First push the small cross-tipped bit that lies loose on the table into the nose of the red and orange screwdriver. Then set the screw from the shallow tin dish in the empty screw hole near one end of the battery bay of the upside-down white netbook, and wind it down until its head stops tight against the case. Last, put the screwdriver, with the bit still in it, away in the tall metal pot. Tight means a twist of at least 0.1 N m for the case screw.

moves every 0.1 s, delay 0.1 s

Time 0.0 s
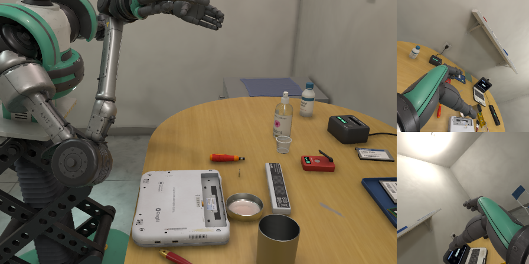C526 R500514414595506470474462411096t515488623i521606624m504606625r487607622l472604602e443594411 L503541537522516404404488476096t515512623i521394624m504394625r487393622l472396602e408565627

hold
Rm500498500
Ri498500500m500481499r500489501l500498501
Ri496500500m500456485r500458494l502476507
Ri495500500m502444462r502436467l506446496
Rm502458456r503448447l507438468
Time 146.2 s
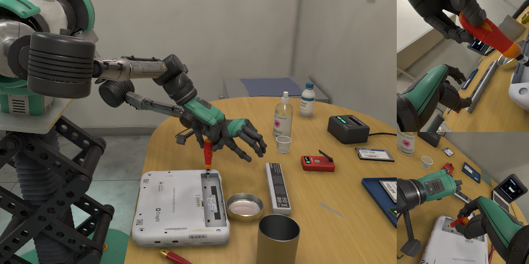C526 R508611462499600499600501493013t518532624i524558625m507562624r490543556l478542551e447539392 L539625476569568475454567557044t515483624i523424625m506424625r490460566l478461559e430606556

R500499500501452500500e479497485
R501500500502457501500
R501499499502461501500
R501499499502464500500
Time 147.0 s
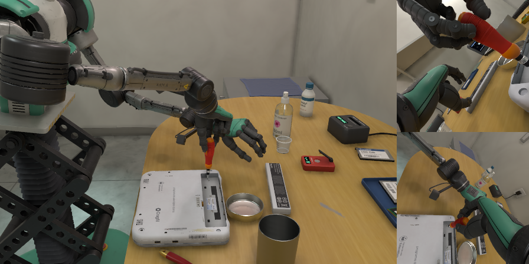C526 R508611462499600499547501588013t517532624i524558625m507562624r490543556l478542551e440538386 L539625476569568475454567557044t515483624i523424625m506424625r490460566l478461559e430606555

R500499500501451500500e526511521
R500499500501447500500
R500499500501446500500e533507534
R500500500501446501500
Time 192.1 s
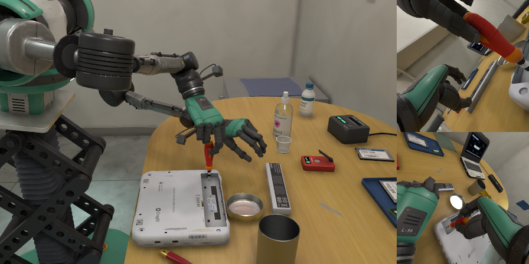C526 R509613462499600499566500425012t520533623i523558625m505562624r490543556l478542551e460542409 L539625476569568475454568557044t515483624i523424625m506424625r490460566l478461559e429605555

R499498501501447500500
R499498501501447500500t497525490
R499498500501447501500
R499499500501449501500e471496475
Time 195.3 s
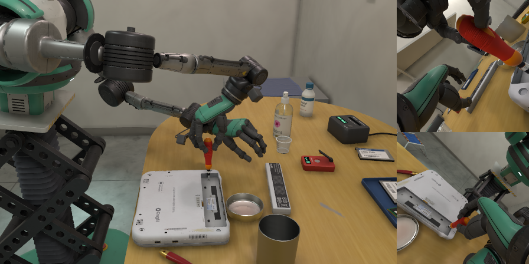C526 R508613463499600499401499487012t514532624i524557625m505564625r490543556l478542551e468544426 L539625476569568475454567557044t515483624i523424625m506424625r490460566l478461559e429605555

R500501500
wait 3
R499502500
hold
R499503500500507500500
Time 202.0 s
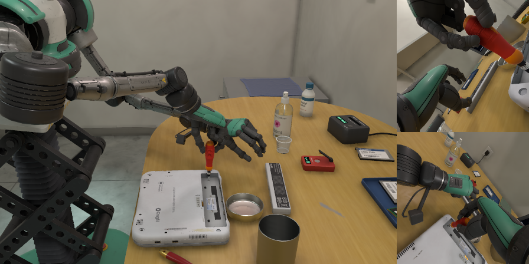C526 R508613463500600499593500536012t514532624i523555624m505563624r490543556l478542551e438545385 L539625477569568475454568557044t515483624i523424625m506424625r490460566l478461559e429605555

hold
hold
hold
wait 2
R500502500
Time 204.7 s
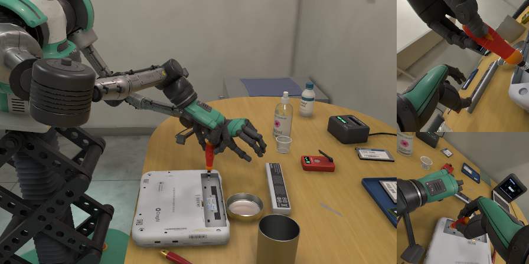C526 R509613463501600500598499482011t518534623i523556624m503563625r490543556l478542551e446550392 L539625476569568475454568557044t515483624i523424625m506424625r490460566l478461559e429605555

R499505500500512501500
R500505501500513501500
hold
R499505500
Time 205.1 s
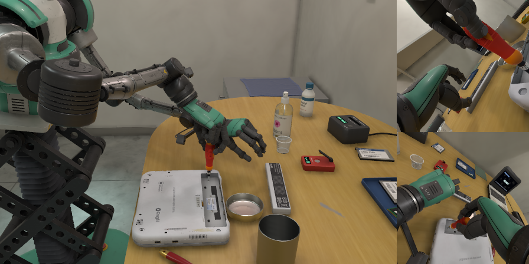C526 R510613464501600500595499469011t516534623i522556624m503563625r490543556l478542551e448551395 L539625477569568475454568557044t515483624i523424625m506424625r490460566l478461559e429605555

Rt497524490m502480490
hold
R499505499500502501500m501482491
R499505500500509501500i499497499m498482492
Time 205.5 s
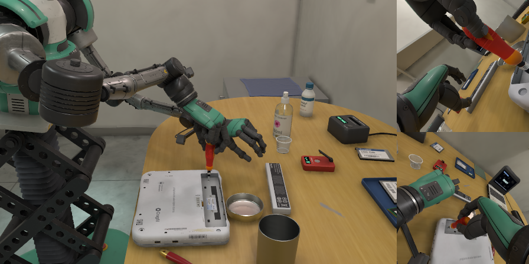C526 R509613463501600500595499468011t514533623i523555624m508565625r490543556l478542551e449551395 L539625476569568475454568557044t515483624i523424625m506424625r490460566l478461559e429605555

R499505500500514500500
R498504500500510500500t502523491m499479490
R499504500t504523491m499477489
hold
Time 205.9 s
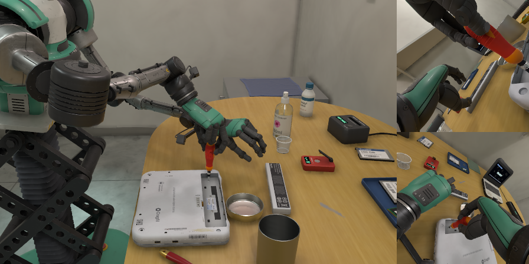C526 R509613463501600499590498456011t511534623i522555624m506566625r490543556l478542551e451552397 L539625477569568475454568557044t515483624i523424625m506424625r490460566l478461559e429605555

Rt505523491m499479490
R499504500500502501500m502476488
R499505501500509501500
R499505501500513501500t501523491m499481492
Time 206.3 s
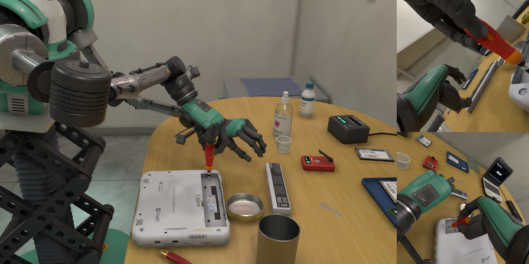C526 R509613463501600499588499453011t514534623i523555624m507565624r490543556l478542551e451552398 L539625476569568475454568557044t515483624i523424625m506424625r490460566l478461559e429605555

R499505500500510500500
hold
Rt504523491m499478490
hold
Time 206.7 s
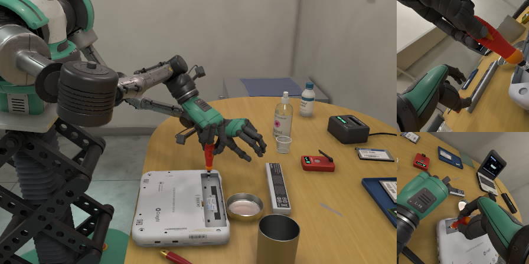C526 R509614464502600499582498443011t512534623i522554624m506566625r490543556l478542551e453553401 L539625477569568475454568557044t515483624i523424625m506424625r490460566l478461559e429605555

hold
R499504500500503501500i500499500m500477489
R499505501500510501500
R500505501501513501500
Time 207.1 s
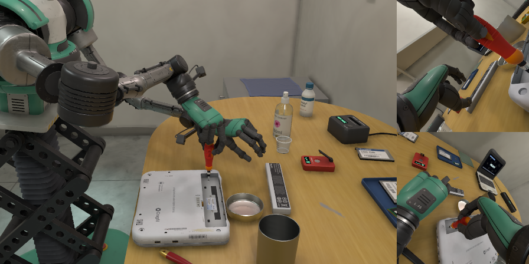C526 R509614464501600499582498442011t513534623i522555624m505565624r490543556l478542551e454554401 L539625476569568475454568557044t515483624i523424625m506424625r490460566l478461559e429605555

R500505500501509501500m500479490
R499505500
Rm499480491
hold
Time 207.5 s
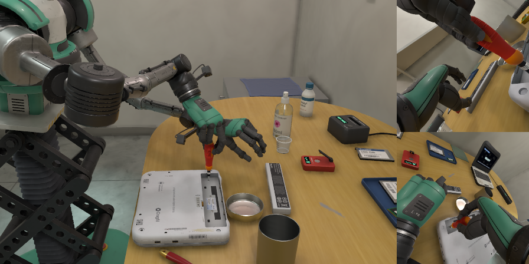C526 R509614464501600500574499432011t514534623i523555624m508565624r490543556l478542551e455555404 L539625476569568475454568557044t515483624i523424625m506424625r490460566l478461559e429605555

R499505500500502500500
R500505500500509500500
R500505499500512501500
R500505500500508501500
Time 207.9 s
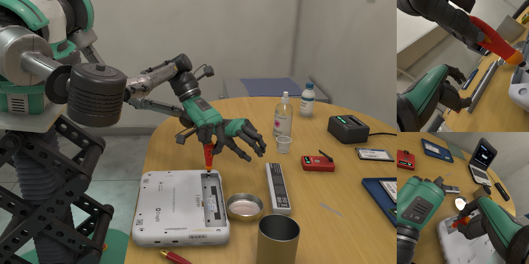C526 R509614464502600500570499429011t514534623i523555624m507565624r490543556l478542551e456555405 L539625476569568475454568557044t515483624i523424625m506424625r490460566l478461559e429605555

R499505500t504523491m499479491
hold
hold
R499505500500502501500m498480491
R500505500500509501500
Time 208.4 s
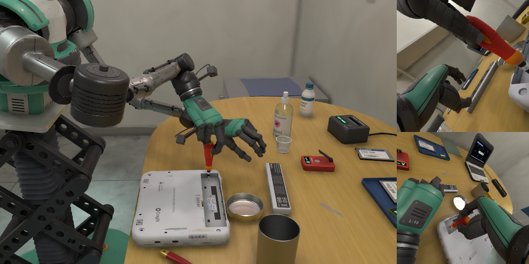C526 R509614464501600500565499424011t514534623i523555624m508565624r490543556l478542551e457556406 L539625476569568475454568557044t515483624i523424625m506424625r490460566l478461559e429605555

R500505500500512501500
hold
R499505500501503500500
R499505500501501500500
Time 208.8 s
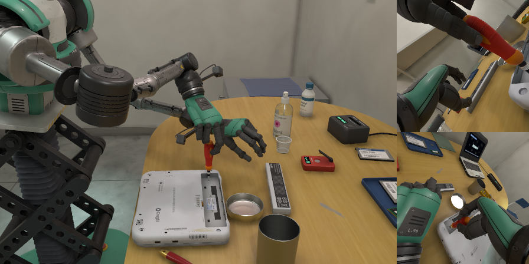C526 R510614464501600499556499417011t514534623i523555624m507565624r490543556l478542551e458557409 L539625477569568475454568557044t515483624i523424625m506424625r490460566l478461559e429605555

hold
R499505500500502501500t505523491m499479491
R500505500500509501500
R500505500500512500500
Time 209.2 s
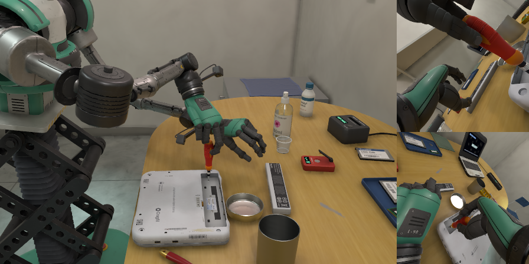C526 R509614464501600500554499416011t514534623i523555624m507565624r490543556l478542551e458557409 L539625476569568475454568557044t515483624i523424625m506424625r490460566l478461559e429605555

Rm497480491
hold
R499505500501501501500
hold
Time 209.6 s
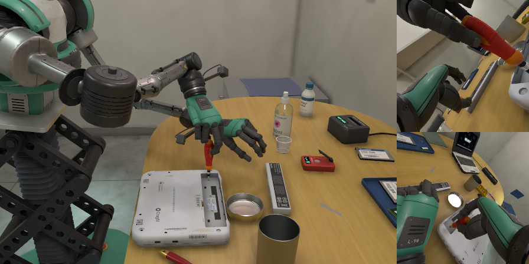C526 R510614464501600499545499411011t514533623i523555624m509565624r490543556l478542551e459559412 L539625477569568475454568557044t515483624i523424625m506424625r490460566l478461559e429605555

hold
R500505500500502501500
R500505500500509501500t506524490m497480491
R500505500500512500500
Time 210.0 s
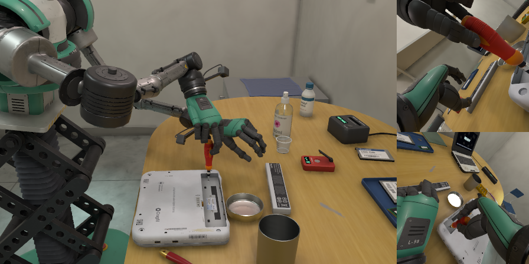C526 R510614464501600500544499410011t514533623i523555624m508565624r490543556l478542551e459559412 L539625476569568475454568557044t515483624i523424625m506424625r490460566l478461559e429605555

hold
hold
R499505499501501501500
R499505499501505501500
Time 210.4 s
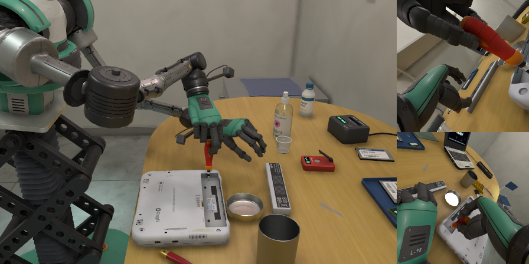C526 R510614464501600499534499406011t515534623i523555624m507565624r490543556l478542551e460560414 L539625477569568475454568557044t515483624i523424625m506424625r490460566l478461559e429605555

R500505500500508500500
R500505500500507500500
hold
R499505500
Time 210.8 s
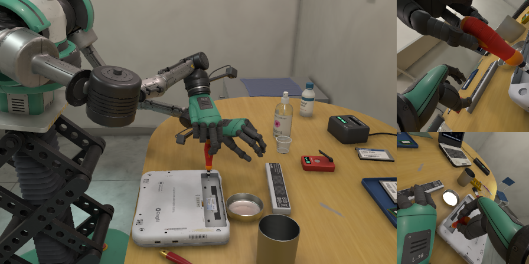C526 R510614464501600499527499404011t515534623i523555624m507565624r490543556l478542551e461560415 L539625477569568475454568557044t515483624i523424625m506424625r490460566l478461559e429605555

hold
hold
R500505500500503501500
R500505500501507501500
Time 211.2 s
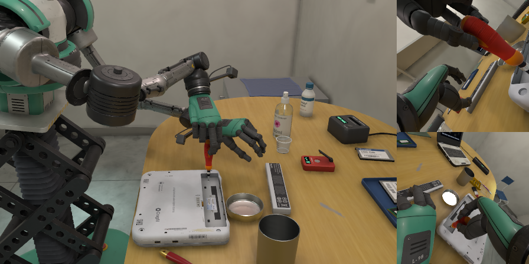C526 R510614464501600499526499403011t515534623i523555624m507565624r490543556l478542551e461560415 L539625476569568475454568557044t515483624i523424625m506424625r490460566l478461559e429605555

R500505500501507500500
hold
R499505500500502501500
R499505500500501501500
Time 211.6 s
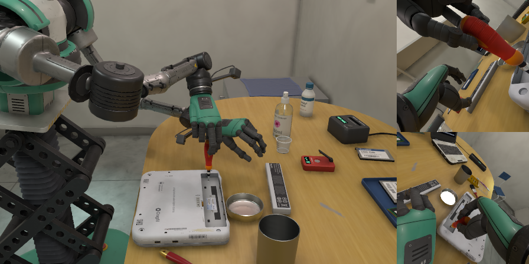C526 R510614464501600500519499402011t515534623i523555624m507565624r490543556l478542551e462558417 L539625477569568475454568557044t515483624i523424625m506424625r490460566l478461559e429605555

hold
hold
hold
R500504499501493500500
R500503500501485501500
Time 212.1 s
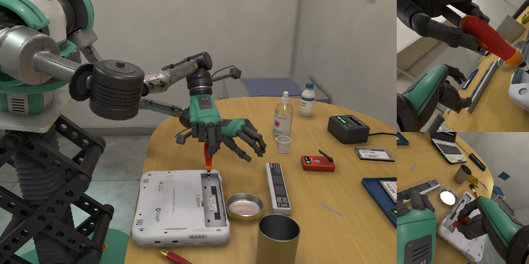C526 R510614464501600499519499402011t515534623i523555624m507565624r490543556l478542551e462557417 L539625476569568475454568557044t515483624i523424625m506424625r490460566l478461559e429605555

R499503500500481501500t506523491m498478490
R499503500500481500500
R499503499500487500500
hold
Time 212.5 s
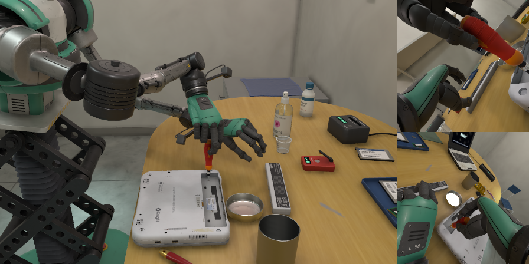C526 R510614464501600499542499409010t518534623i523556624m504563623r490543556l478542551e460556412 L539625476569568475454568557044t515483624i523424625m506424625r490460566l478461559e429605555

R500503500t501523491i499497499
hold
R500500500500500500500t499523491
hold
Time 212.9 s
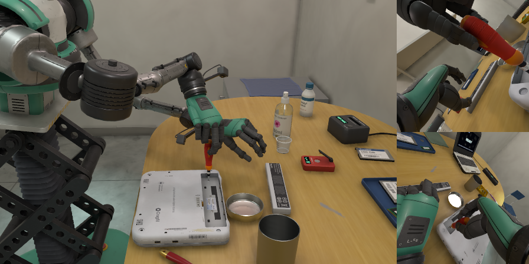C526 R510614464501600499547499412010t519534623i523556624m503562623r490543556l478542551e460555411 L539625477569568475454568557044t515483624i523424625m506424625r490460566l478461559e429605555

R500501500e501495500
R499500500t498523491e502492500
R499498500e502492500
R500497500e502491501
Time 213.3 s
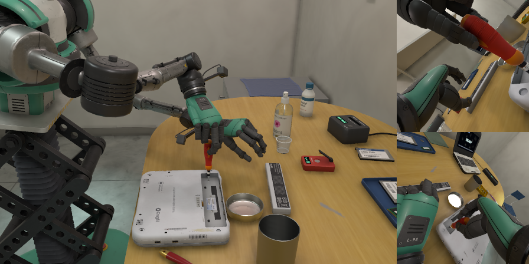C526 R509614464501600499547499412010t519534623i523556624m503562623r490543556l478542551e460553411 L539625476569568475454568557044t515483624i523424625m506424625r490460566l478461559e429605555

R500496500t496520492i500498499e501492501
Rt494514495i500501500m503484493e501495500
hold
R500499500t494515495m502484493
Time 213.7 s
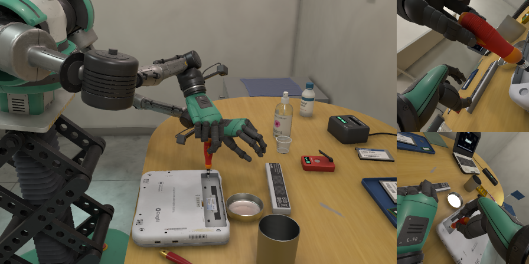C526 R509613464501600499547499412011t518533624i523557625m504563624r490543556l478542551e461550411 L539625476569568475454568557044t515483624i523424625m506424625r490460566l478461559e429605555

R501498500t495517494i500499500m500484493
hold
Rt497519493
R500499500t498520493i500499499 L499499502
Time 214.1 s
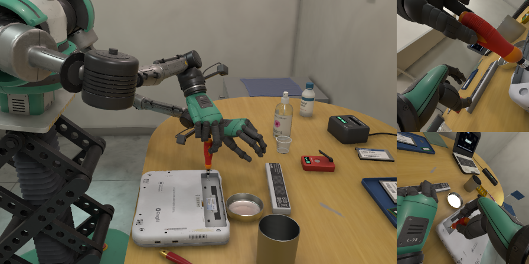C526 R510612464501600499547499412013t515532624i523557625m505563624r490543556l478542551e461550411 L539625476569568475454568557044t515483624i523424625m506424625r490460566l478461559e429605555

R500496500m500483492e500495500 L499498505
R500490499500499500500t498521492i500498499e500488498 L498496509
R499482498499496499500m500482492e499482495 L498494513
R500475495498493498500e496482490 L497493515
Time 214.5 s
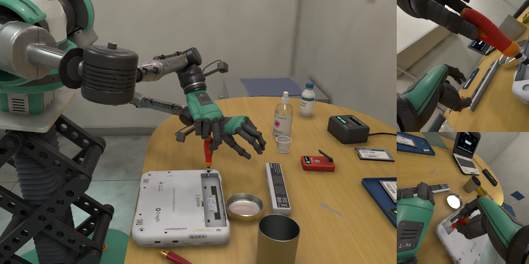C526 R510609463501600499548499412012t515532624i523556624m505564624r490543556l478542551e461548411 L539624479569568475454567557044t515483624i523424625m506424625r490460566l478461559e429605558

R502470489498489498500t498522492e491483484 L496490518
R505471480497487497500i499499500m501481491e485484477 L495490521
R508474471496485497500t498523491e479486471 L494489523
R510478464496485497500t499524490i499498499m500480490e474488468 L493487524
